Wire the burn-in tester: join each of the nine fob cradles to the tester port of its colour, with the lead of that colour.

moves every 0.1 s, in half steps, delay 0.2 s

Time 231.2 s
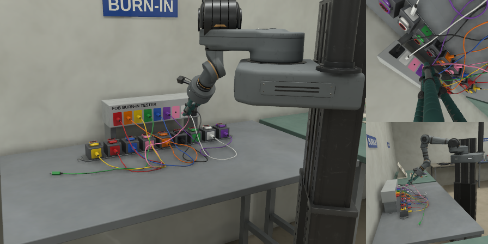C515 R507589621470570565529572437009e529479569

R474512547502502500500
R486506523
hold
hold
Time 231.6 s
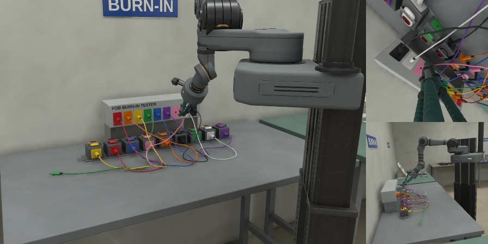C515 R502593634472570566527572436009e524484573

hold
hold
hold
hold
hold
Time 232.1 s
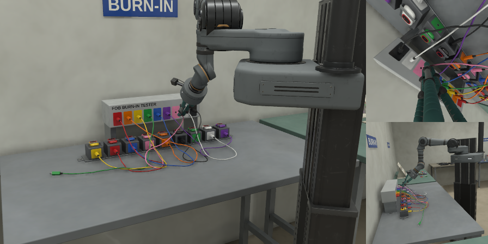C515 R502593634472569566527572436009e523484573

hold
R497498505
R494498511
R493500515500502500500
R493500515
R492500514
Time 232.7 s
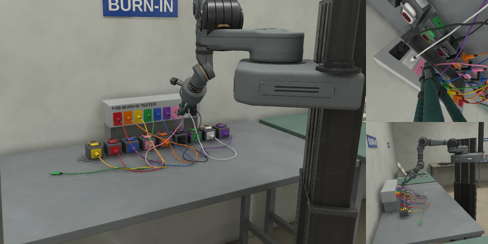C515 R501593636472569566527572436009e522484573

R494500513502498500500
R493498515
R490498522
R486496527504498499500
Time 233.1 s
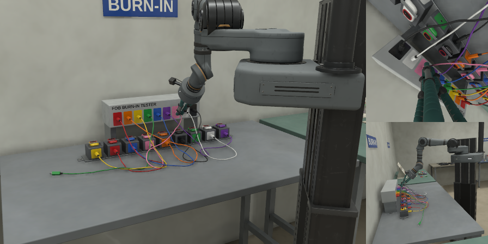C515 R500593638472570566527572436009e521485573

R485496531506498501500
R487494529
R486496527
R493498515504500501500
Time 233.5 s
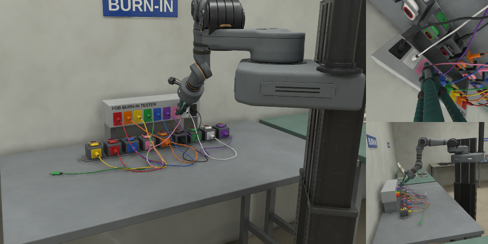C515 R499593639472570566528571436009e520485574

R498500502502502502500
R500502500
hold
hold
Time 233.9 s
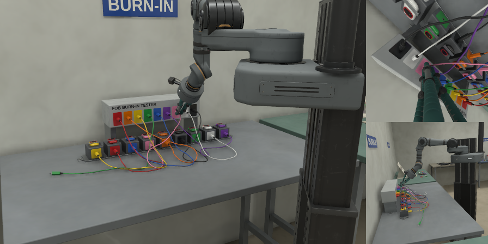C515 R499593639472570566527572436009e520485574

hold
hold
hold
hold
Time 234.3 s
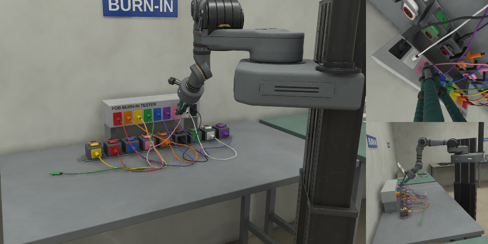C515 R499593639472569566527572436009e521485574

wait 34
R500500500500500500519
R502498498
hold
R501494496
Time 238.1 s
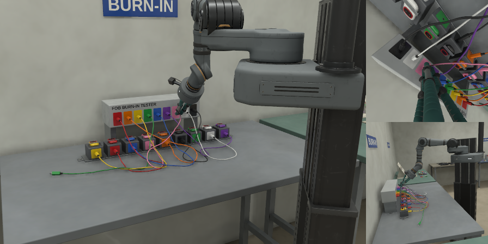C515 R499593639472569566527572436009e521485574

R509488480
R518480462
R528474436500494500500
R532470415500488500500
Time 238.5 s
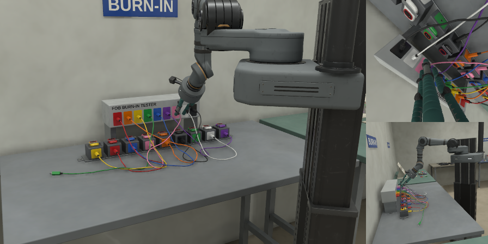C515 R501591636472569566527572436028e521484573

R532476405500484500500
R522488403498480500500
R496500405498478500500
R469510412500478500500
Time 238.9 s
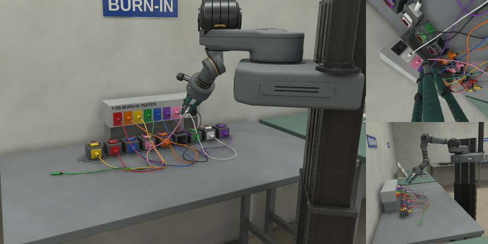C515 R507586618467569564533572439028e529476569

R438516423500474500500
R416520435500472500500
R405520445498472500500
R404520449498470500500
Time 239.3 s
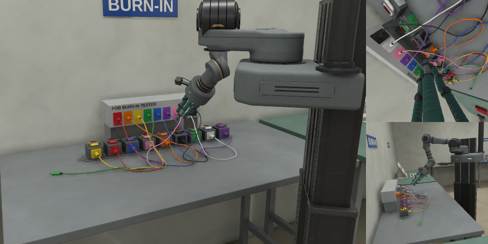C515 R498588601456569557543572445028e532478566

R404520449500468500500
R404520447500468500500
R404520449500470500500
R404520449498468500500
